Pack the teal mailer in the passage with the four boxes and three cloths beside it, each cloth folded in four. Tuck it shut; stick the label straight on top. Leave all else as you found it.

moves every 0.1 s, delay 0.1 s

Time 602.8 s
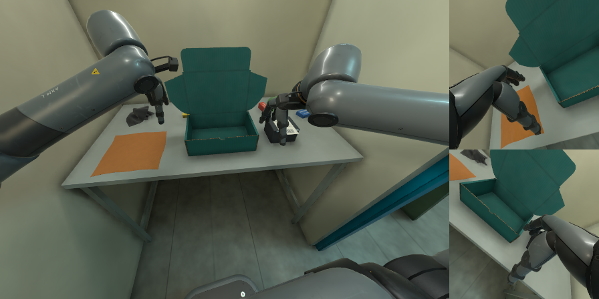C544 R539571346501600500474500597096t517487622i529606624m506607625r482607621e619530269 L449561360499600500525500403096t517513622i529394623m506393625r482393621e395550278 E486544

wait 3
Re500496500 Le499498499
Re500494500 Le499497499
R500501500e501492500 L500501500e498496498
Re501492500 Le498495498
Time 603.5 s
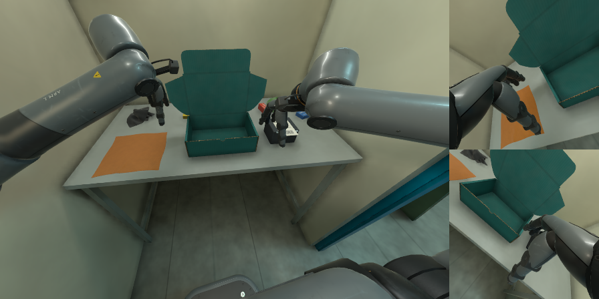C544 R539573346501600500474501597096t517487622i529606623m506607625r482607621e619530269 L449563360499600500525500403096t517513622i529394623m506393625r482393621e395551278 E486544

Re500490499 Le498494498
Re500488499 Le498494498
Re501486500 Le498492497
Re501484501 Le497491497
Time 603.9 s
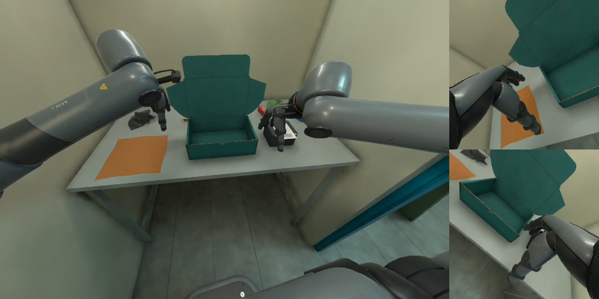C544 R539578346501600500474500597096t517487622i529606623m506607625r482607621e619531269 L450568360499600500525500403096t517513622i529394623m506393625r482393621e394553277 E486544

R500501500e500483501 Le497491497
Re500482501 Le498491497
Re499481501 Le498489497
Re499480502 Le498489497
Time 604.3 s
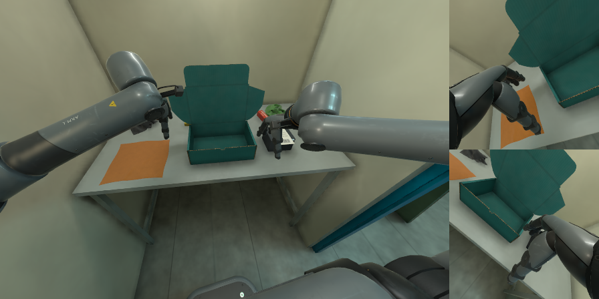C544 R539586346500600500474500597096t517487622i529606623m506607625r482607621e619532269 L450576360499600500525500403096t517513622i529394623m506393625r482393621e393558275 E486544

Re499479503 Le498489496
Re498477503 Le498488496
Re498477504 Le498488496
Re497477505 Le499489496
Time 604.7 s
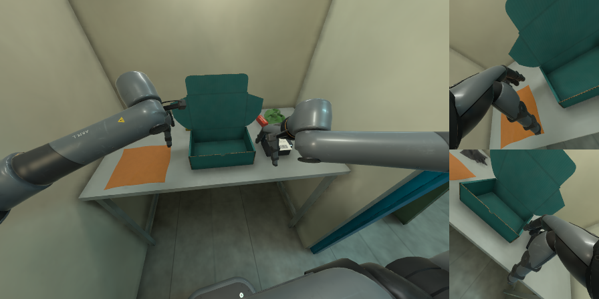C544 R539595346500600500474501597096t517487622i529606623m506607625r482607621e619532271 L450585360499600500525500403096t517513622i529394623m506393625r482393621e392561274 E486544

Re497476506 Le499488496
Re496477506 Le499488497
R500500500e496477507 Le499489497
Re496478507 Le500489497
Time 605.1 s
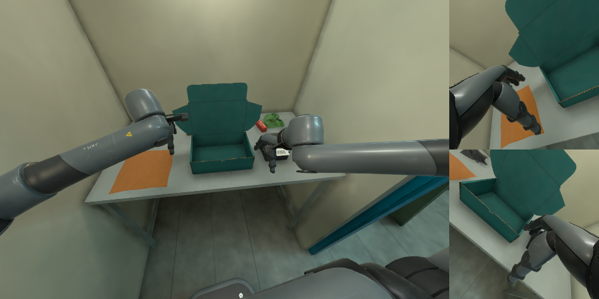C544 R538604346500600500474500597096t517487622i529606623m506607625r482607621e617530273 L449595359499600500525500403096t517513622i529394623m506393625r482393621e392565273 E486544

Re495477508 Le500488497
Re494476509 Le500488497
Re494476510 Le500488497
Re493477511 Le500487497
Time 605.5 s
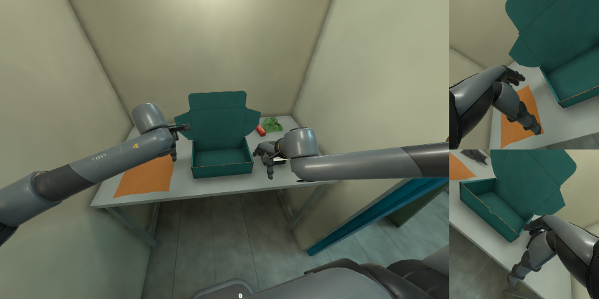C544 R538613346500600500474500597096t517487622i529606623m506607625r482607621e615529277 L450603359499600500525500403096t517513622i529394623m506393625r482393621e392569271 E486544

Re492477512 Le500487497
Re492478511 L499500500e501488497
Re493483510 Le501490498
Re495487508 L500499500e501492498
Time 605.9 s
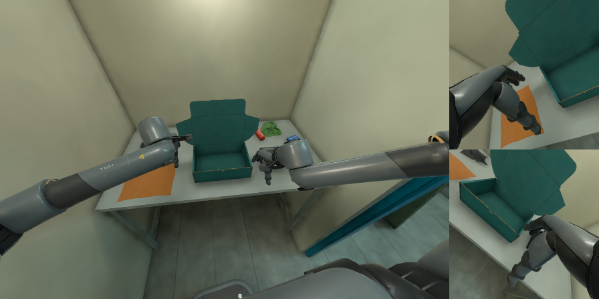C544 R538622346500600500474500597096t517487622i529606623m506607625r482607621e612528281 L449613360499600500525500403096t517513622i529394623m506393625r482393621e392573270 E486544

Re495489506 Le501493499
Re495490506 Le500494499
Re496491505 Le500495499
R500499500500500499500
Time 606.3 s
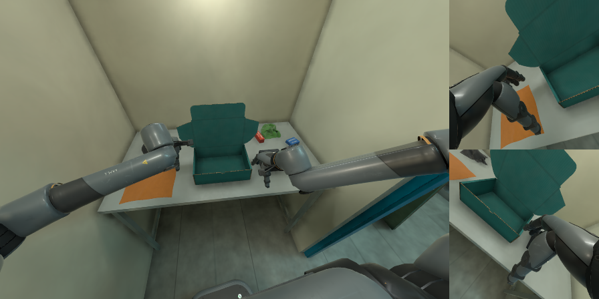C544 R538627346500600500474500597096t517487622i529606623m506607625r482607621e610528285 L450617359499600500525500403096t517513622i529394623m506393625r482393621e392574270 E486544

Re498495502 L500499500e500497500
Le501499500
hold
hold
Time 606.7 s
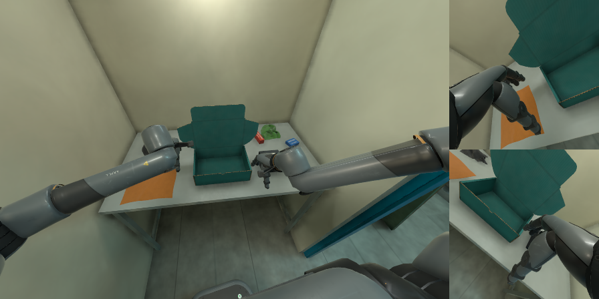C544 R539628346501600500474501597096t517487622i529606623m506607625r482607621e608527286 L450619359499600500525500403096t517513622i529394623m506393625r482393621e393575269 E486544

hold
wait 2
L503499499500502499500e501504499
L508497498500505499500e503512497
L512496497500509499500e507520496
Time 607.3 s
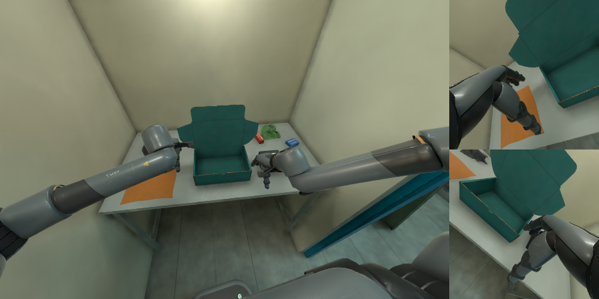C544 R539628346501600500474501597096t517487622i529606623m506607625r482607621e608527286 L450618359499600500524500403096t517513622i529394623m506393625r482393621e393576269 E486544

L512494496500511498500e509527493
L509492495501512498500e512533489
L503491494502513498500e515539485
L493492494503512497500e518542480
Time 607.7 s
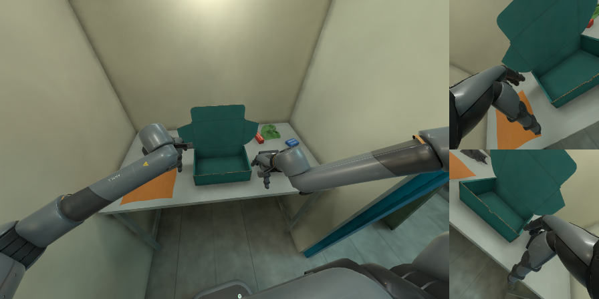C544 R539628346501600500474501597096t517487622i529606623m506607625r482607621e608527286 L455616358502600500509500400096t517513622i529394623m506393625r482393621e397587266 E486544

L480496493503510498500e520543475
L467501491503507499500e523541471
L456507487503504500500e525539467
L447514482501502501500e525534466
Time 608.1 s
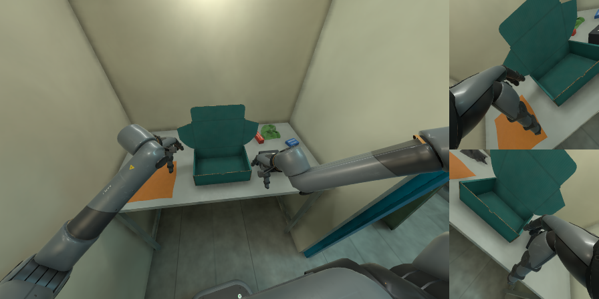C544 R539628346501600500474501597096t517487622i529606623m506607625r482607621e608527286 L447614355506600503494504400096t517513622i529394623m506393625r482393621e405605256 E486544

L443521476500500502500e525529466
L443525472499499503500e525524467
L448526469498498504500e522518471
L457524470497498504500e518513476
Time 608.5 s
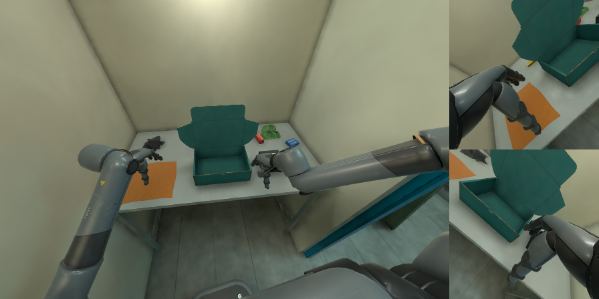C544 R539628346501600500474501597096t517487622i529606623m506607625r482607621e608527286 L424623345504600504493504400096t517513622i529394623m506393625r482393621e416618241 E486544

L468519476497498503500e513509483
L480512484498498502500e508505490
L491506493e503502496
hold
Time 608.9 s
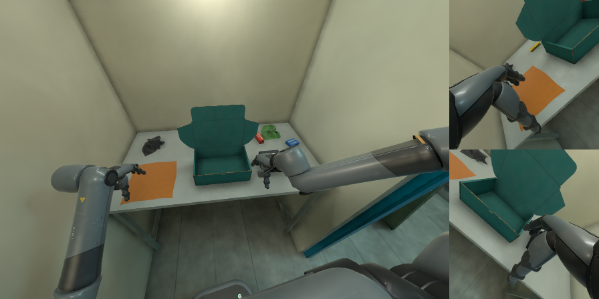C544 R539628346501600500474501597096t517487622i529606623m506607625r482607621e608527286 L409631334501600501496501400096t517513622i529394623m506393625r482393621e423622232 E486544

hold
hold
hold
R501499500
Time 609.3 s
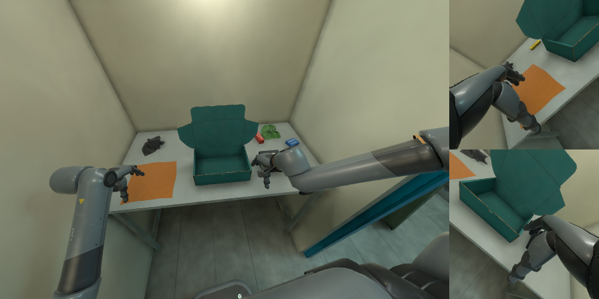C544 R539628346501600500474501597096t517487622i529606623m506607625r482607621e608527286 L408631333500600500496500400096t517513622i529394623m506393625r482393621e423622232 E486544

R503499501500501500500
R507498502500503501500
R511497504500505501500
R514497505500507500500
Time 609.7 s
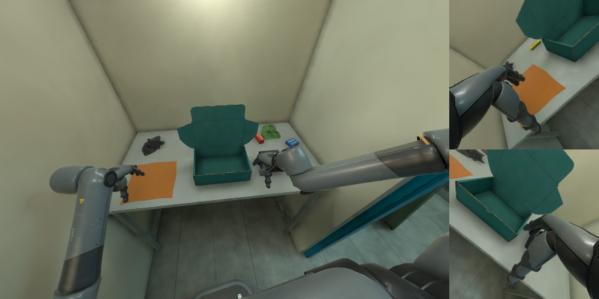C544 R541628347500600499477501597096t517487622i529606623m506607625r482607621e609527285 L408631333500600500496500400096t517513622i529394623m506393625r482393621e423622232 E486544

R518496506499508500500e504498493
R521496506499510501500e505497491
R523495506499512502500e508500488
R525496505498513503500e509503487
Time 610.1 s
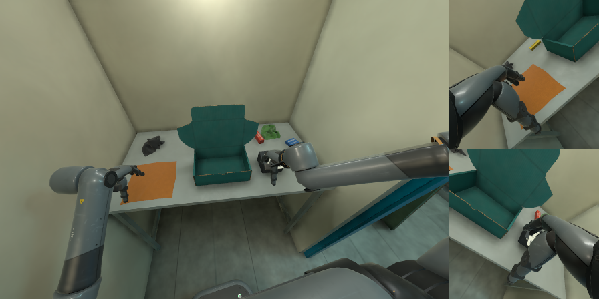C544 R549626350499600498491501600096t517487622i529606623m506607625r482607621e612527281 L408631334500600500496500400096t517513622i529394623m506393625r482393621e423622232 E486544

R525497504497514504500e510505486
R524498502496515505500e510507486
R522501499495516506500e511510486
R519503497494516507500e511513486
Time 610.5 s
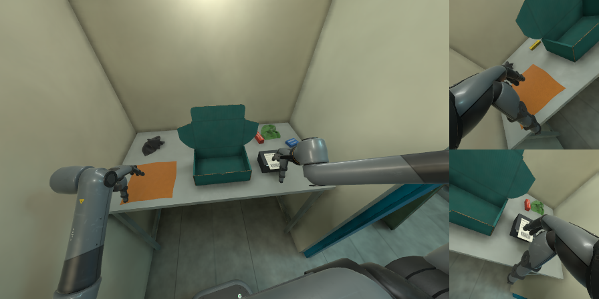C544 R559625351491599494512507599096t517487622i529606623m506607625r482607621e616529275 L408631334500600500496500400096t517513622i529394623m506393625r482393621e423622232 E486544

R514506495493515509500e511516487
R508508494492515510500e511520489
R502508495493514510500e510524491
R497508498494512509500e508527495
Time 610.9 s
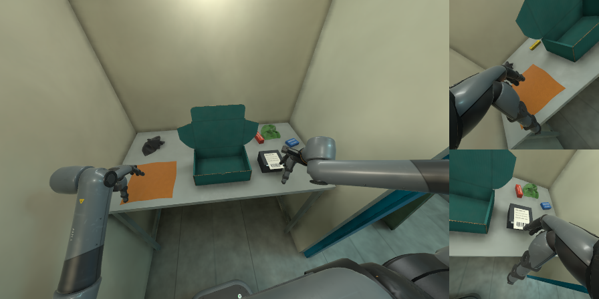C544 R563628349475596487532521592096t517487622i529606623m506607625r482607621e621536270 L408631334500600500496500400096t517513622i529394623m506393625r482393621e423622232 E486544

R494507502495511508500e506530498
R488506506497510507500e503534503
R481507508497508506500e501536509
R472507508497506506500e496538514
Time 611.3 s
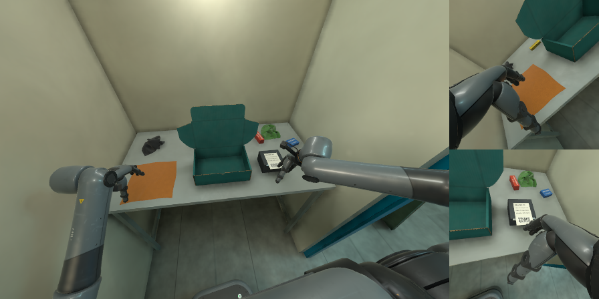C544 R559630350462591486544531585096t517487622i529606623m506607625r482607621e624549269 L408631334500600500496500400096t517513622i529394623m506393625r482393621e423622232 E486544

R462508506497504506500e492537519
R454507505497502506500e487536524 L500500500
R447504503496499505500e483534528
R442501500496497503500e478530533
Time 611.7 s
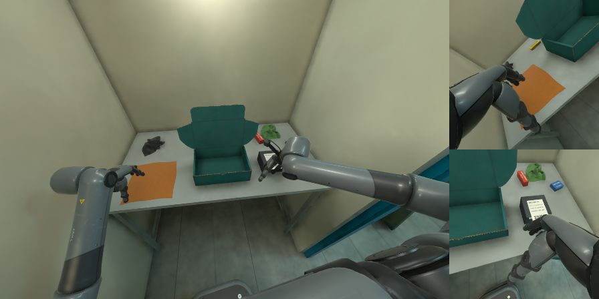C544 R541634352453587483544539581096t517487622i529606623m506607625r482607621e620566277 L408632333500600500496500400096t517513622i529394623m506393625r482393621e423622232 E486544

R438498497497495502500e473525536
R437495494499493500500e470519537
R437493491500491499500e465514538
R438491487500490497500e463508538
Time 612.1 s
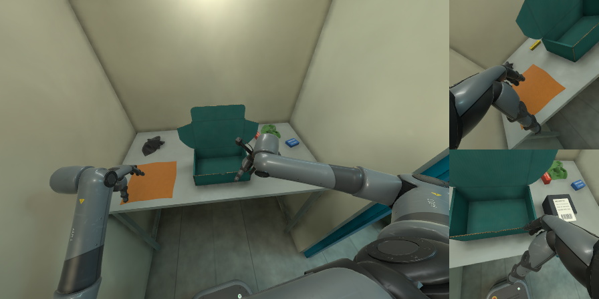C544 R515632350454586476537543583096t517487622i529606623m506607625r482607621e609577292 L408631333500600500496500400096t517513622i529394623m506393625r482393621e423622232 E486544

R441489485501490496500e461502537
R445489483503489494500e460497535
R450488482505489493500e459493532
R456488481506490493500e460489528
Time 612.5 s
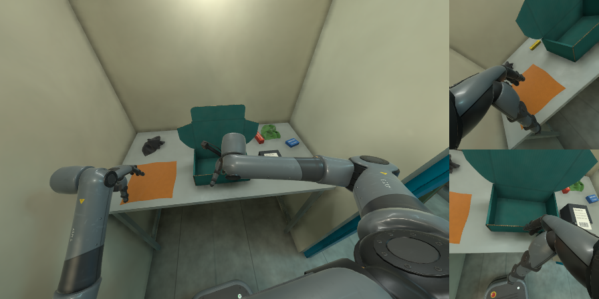C544 R491628343465590472526538589096t517487622i529606623m506607625r482607621e592578308 L409631333500600500496500400096t517513622i529394623m506393625r482393621e423622232 E486544

R462488481507490492500e460485525
R467489482508490491500e462484521
R472490484508491492500e464483517
R477492486508492492500e467483514
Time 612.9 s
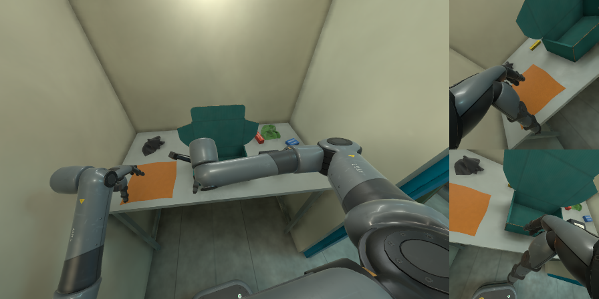C544 R476624335481596479517524596096t517487622i529606623m506607625r482607621e575573319 L409631334500600500496500400096t517513622i529394623m506393625r482393621e423622232 E486544

R481492488509493492500e470484511
R484492489509494493500e473482509
R488493491508495494500e476485506
R491495493507496495500e481488504
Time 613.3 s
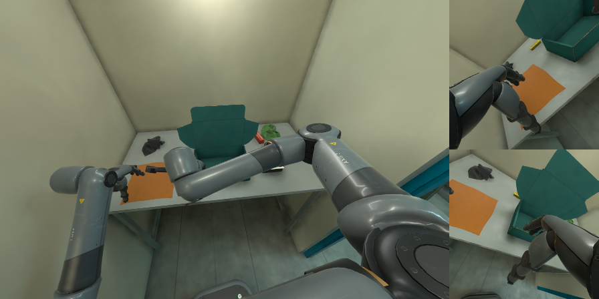C544 R468621331493599491509510599096t517487622i529606623m506607625r482607621e561565324 L409631333500600500496500400096t517513622i529394623m506393625r482393621e423622232 E486544

R493496495506497496500e484488503
R495497496505497497500e487490502
R496498497503498498500e491494501
R498498498502499499500
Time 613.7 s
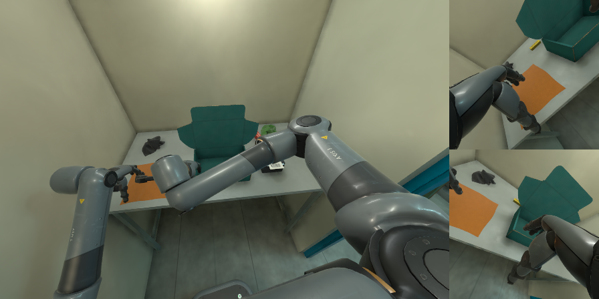C544 R466619329499600499505501600096t517487622i529606623m506607625r482607621e554560325 L409631334500600500496500400096t517513622i529394623m506393625r482393621e423622232 E486544

hold
hold
B501500500
B507500504
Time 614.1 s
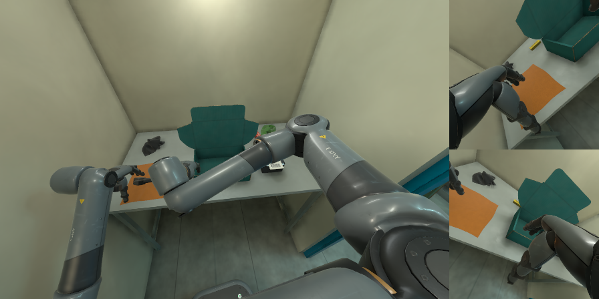C544 R465619329500600500504500600096t517487622i529606623m506607625r482607621e553559325 L408632334500600500496500400096t517513622i529394623m506393625r482393621e423622232 E486544

B520500510
B534501517
R498503505499500499500 B546501522
R497504506 L497504505 B554501525
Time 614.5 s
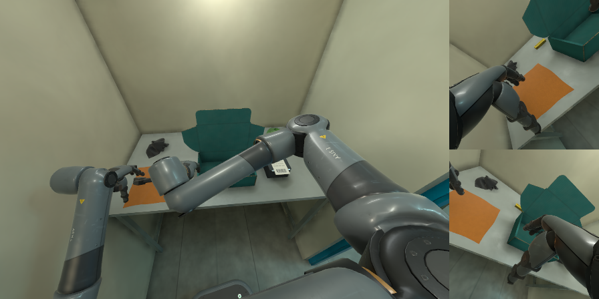C544 R465618330499600501504499600096t517487622i529606623m506607625r482607621e554560324 L408631334500600501496501400096t517513622i529394623m506393625r482393621e423623232 E486544

L498502502499500500500 B559501527
B559502529
B555502527
B547501522
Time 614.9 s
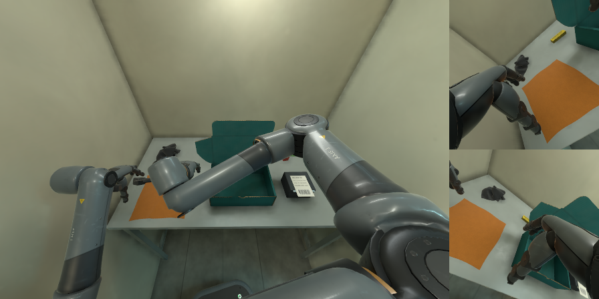C544 R465619329500600500504500600096t517487622i529606623m506607625r482607621e554559321 L408632333500600500496500400096t517513622i529394623m506393625r482393621e423622229 E486544

B537501515
L502498498 B525500511
R502498497
hold
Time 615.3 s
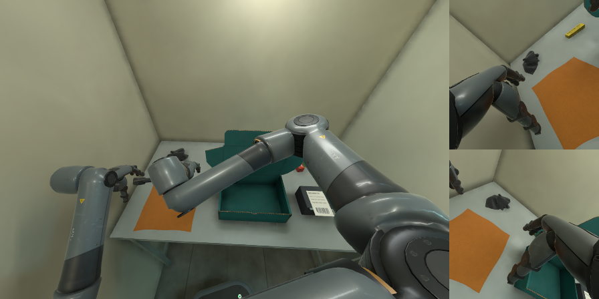C544 R466620329500600499504500600096t517487622i529606623m506607625r482607621e553559323 L409632333500600499496499400096t517513622i529394623m506393625r482393621e423622230 E486544

hold
hold
hold
hold
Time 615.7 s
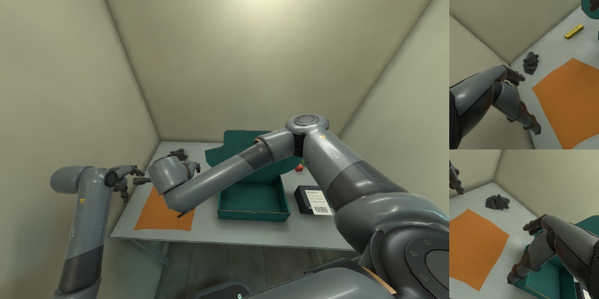C544 R465619329500600500504500600096t517487622i529606623m506607625r482607621e552560326 L408631334500600500496500400096t517513622i529394623m506393625r482393621e422622233 E486544

E508506
E527520
E549537
E558543
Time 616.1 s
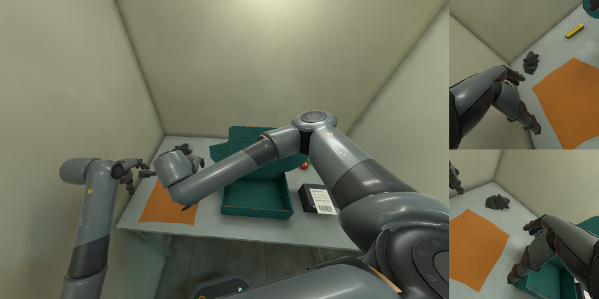C546 R471618332500600500510500599096t517487622i529606623m506607625r482607621e558559323 L415631339500600500490500400096t517513622i529394623m506393625r482393621e423621237 E489546

E546534
hold
hold
hold
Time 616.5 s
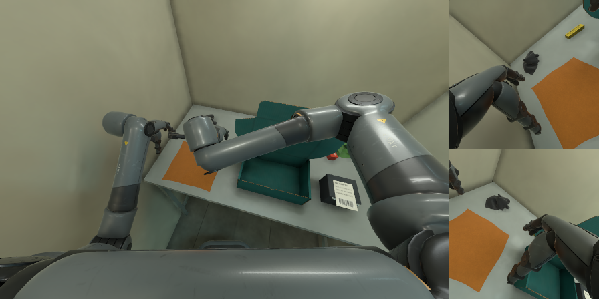C554 R490616337500600500528500596096t517487622i529606623m506607625r482607621e574556312 L436628355500600500472500404096t517513622i529394623m506393625r482393621e426619253 E500554

hold
hold
hold
R499511502t500501501i500499501m500498500r500498500 L500508501t500499500i500501500m500502500r500502500
R498523504t500503501i500498501m500499500r501494500 L501517502t500497501i500502501m500501500r501506500
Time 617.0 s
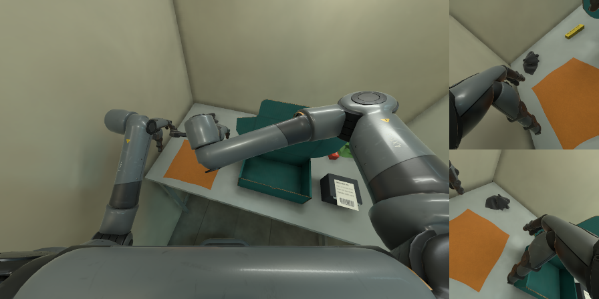C555 R491616337500600500529500596096t517487622i529606623m506607625r482607621e574556312 L437628356500600500471500404096t517513622i529394623m506393625r482393621e426619254 E500554

R498528505t500514504i500493503m500496501 L502521503t500485504i499508503m500505501r501506500
R498527505t500503501i499493501m500496500r500497500 L501520503t500492501i499508501m500504500r500503500
R498527505t500506501i499494501m500495500r500495500e495510499 L501520503t500494500m500505500r500505500
R498527504t500502499i500496499m500494499e495510499 L501520503m500506499r500505500
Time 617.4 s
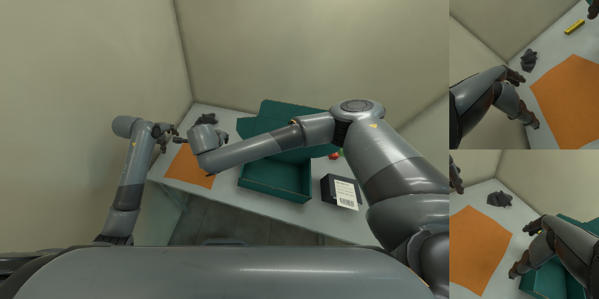C555 R490626339500600500529500596089t517496624i528599626m506603625r483601621e572561312 L437636357500600500471500404087t517503625i528401626m506397625r483399621e426619252 E500554

R499527504i500496498m500490500r500495500e494510499 L501520503t500498500i500503500m500509500r500505500
R499528505t500505499i500496498m500494500r500495500 L501520502t500495500i500504500m500506500r500505500
R498527506i500495499m500495500r500495500 L501520502i500504500m500505500r500505500
R498527505t500505500i500496500m500495500r501493500 L501520503t500494500i499506500m500505500r501507500
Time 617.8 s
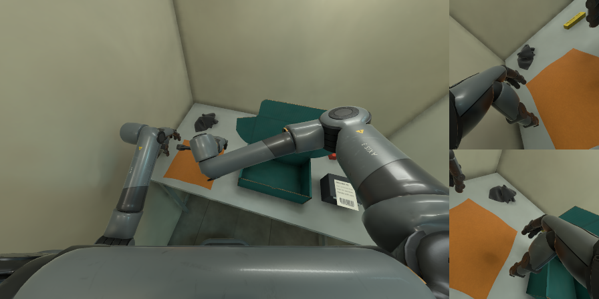C555 R489638341500600500529500596077t517499624i528591625m506594625r483595621e570566311 L438645358500600500471500404078t517500624i528406625m506406625r483405621e428620250 E500554

R498527504t500506500i500495500m500495500 L502520503i500504500m500505500
R499527505t500506500i500496500m500493500r501493500 L502520503t500494500i499506500m500507500r501507500
R498527505t500506500i500496500e492510498 L501520502t500496500i499509500
R498527505t500507500i500495500m500493500r501493500 L501519502t500494500i499506500m500507500r501507500
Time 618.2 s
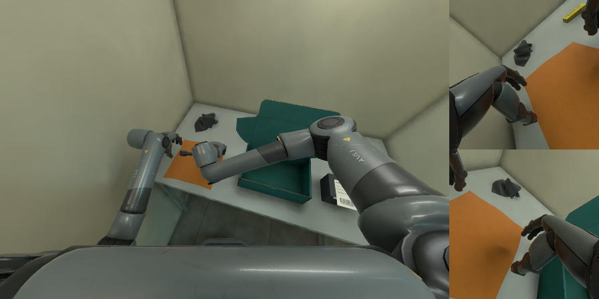C555 R488650344500600500529500596065t517506623i527586625m506589625r484588621e567572310 L438654359500600500471500404066t517494624i527412625m506411625r484412621e429620250 E500554

R498526505 L501520503t499491500i500504500
R499525504t500505500i500495500m500495500r500495500 L501518503t499496500i500505500m500505500r500505500
R499515503t500504500i500495500m500495500r500495500 L501511502t500497500m500505500r500505500
R500505501t500504500m500495500 Lt500501500i500501500m500502500
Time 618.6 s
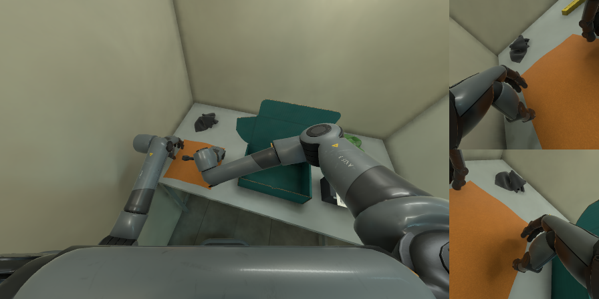C555 R488661346500600500529500596053t517512623i527581625m506582625r484581621e563577308 L439662360500600500471500404051t517486624i527419625m506418625r484419621e430621250 E500554

Rt500506500i500496500m500498500 Lt501490499i500505499m500503500
Rt501517498i499491499m500496499 L500500499t500499500i500501500
Rt500502500i500498500m500499500 Lt500495500i500504500m500502500
Rt499496500i500502500 Lt500502500i500499500
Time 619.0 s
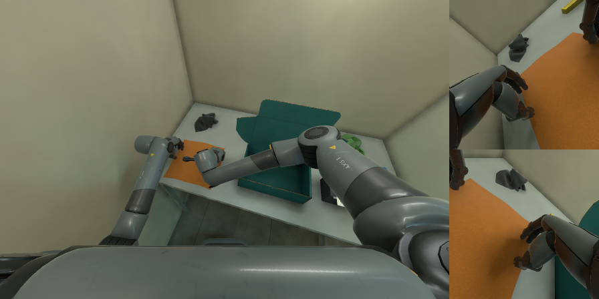C555 R487663346500600500529500596039t517520623i526575625m506577624r485577621e562578308 L439663361500600500471500404042t517481623i526424625m506422625r485423621e430621250 E500554

Lt500501500
hold
R500500500 L500500500
R500503500 L500503500
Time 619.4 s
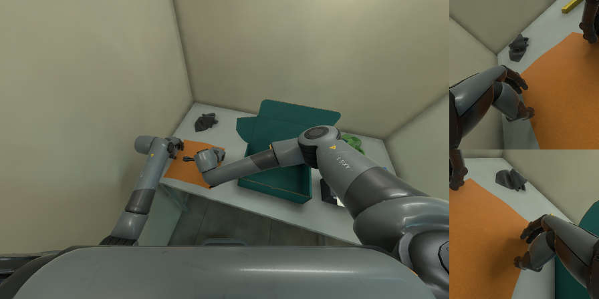C555 R487663346500600500529500596043t517517623i526576625m506577625r485577621e562578308 L439663360500600500471500404043t517483624i526423625m506423625r485423621e430621250 E500554

R500507500 L500506500
R500508500 L500508500
R500507500 L500508500
R500506499 L500506500
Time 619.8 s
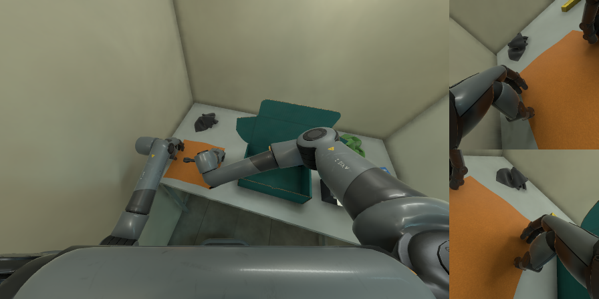C555 R487665346500600500529500596043t517516623i526577625m506577625r485577621e562579308 L439665361500600500471500404043t517483624i526423625m506423625r485423621e430621250 E500554

R499504499 L500503500
R499503499 L500502500
R500502500 L500503500
Rm500501500e499498501
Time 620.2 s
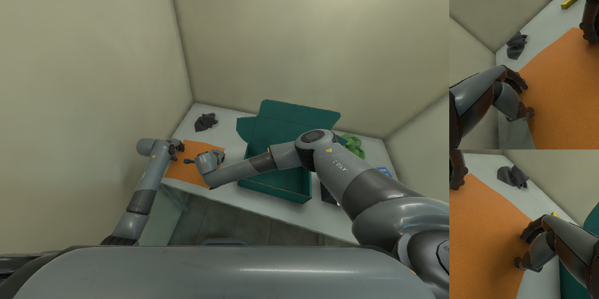C555 R487667346500600500529500596043t517516623i526577625m506576624r485577621e561580307 L439667361500600500471500404043t517483624i526423625m506423625r485423621e430621250 E500554

hold
R500502500 L500500500
Ri500501500
hold
hold
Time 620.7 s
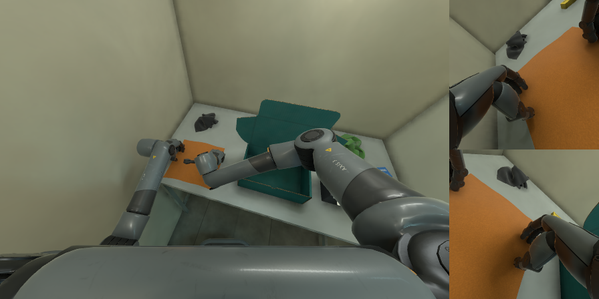C555 R487667346500600500529500596044t516516623i526577625m506577624r485577621e561580308 L439668361500600500471500404043t517483624i526423625m506423625r485423621e430621250 E500554

Rm500501501 L500501500
Rt501500501
L500502500
L500502501
hold
L500502500
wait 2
Rt500506500i500495500m500495500r500495500 Lt500495500i500505500m500505500r500505500
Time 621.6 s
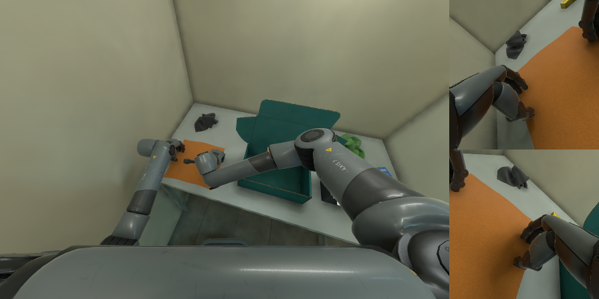C555 R487667346500600500529500596044t517517624i526577625m506577625r485577621e561579308 L439668361500600500471500404044t517483624i526423625m506423625r485423621e430621250 E500554

hold
Rm500495500r500495500 Lm500505500r500505500
Rt500506499i500495500m500495500r500495500 Lt500495500i500505500m500505500r500505500
Rt500506499i500495500m500495500r500495500 Lm500505500r500505500
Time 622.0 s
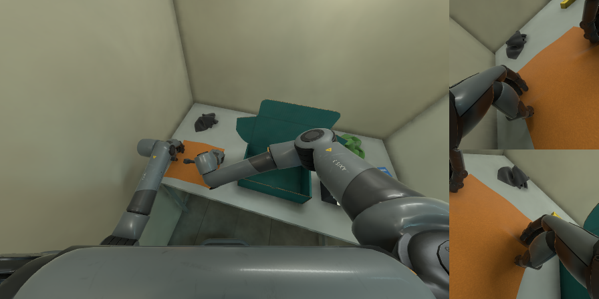C555 R487667346500600500529500596035t516521624i526572625m506572625r485572621e561580308 L439668361500600500471500404035t517480624i526428625m506428625r485428621e430621250 E500554

Rm500495500r500495500 Lt500495500i500505500m500505500r500505500
Rt500504500i500495500m500495500r500495500 Lt500495500i500505500m500505500r500505500
R501502500t500503500i500495500m500495500r500495500 Lt500495500i500505500m500505500r500505500
Rt500503500m500495500r500495500 Lt500494500i500505500m500505500r500505500
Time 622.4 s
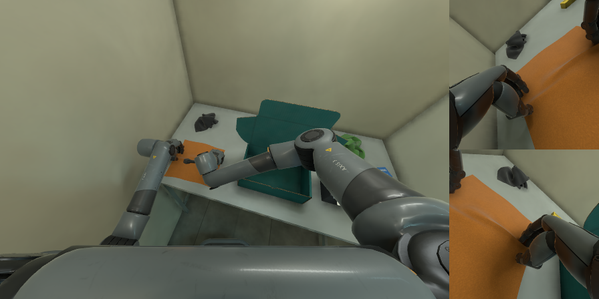C555 R487667347500600500529500596023t516526623i525567625m506566624r486566621e561580308 L439668361500600500471500404025t516476624i525434625m506435625r486434621e430621250 E500554

Rt500504500i500495500m500495500r500495500 Lt500494500i500505500m500505500r500505500
Ri500495500m500495500r500495500 Lt500494500i500505500m500505500r500505500
Rt500504500i500495500m500495500r500495500 Lt500494500i500505500m500505500r500505500
Rt500504500i500495500m500495500r500495500 Lt501493500i500505500m500505500r500505500
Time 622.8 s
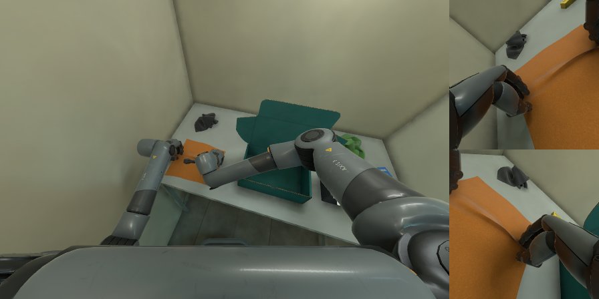C555 R487667346500600500529500596014t517530623i525561625m506559625r486560621e561580308 L439668361500600500471500404014t516471624i525440625m506441625r486440621e430621250 E500554

Rt500505500i500495500m500495500r500494500 Lt501493500i500505500m500505500r500505500
Rt500505500i500495500m500495500r501494500 Lt500493499i499505500m500505500r500505500
Rt500505500i499495500m500495500r501494500 Lt500493499i499506500m500506500r500506500
Rt500505500i499495500m500495500r501494500 Lt500493500i499506500m500506500r500506500
